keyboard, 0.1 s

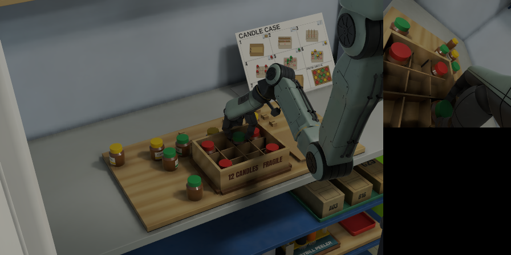R 113 940 1420, 2 98 19, -99 0 12, 21, tips 20 29 149, 20 83 150, 8 54 76, -14 51 67. Base. Camera 1860, -2 54 84, 100 5 0

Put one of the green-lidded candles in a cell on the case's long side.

> z5 thumb 0 -4 0 index 0 4 0
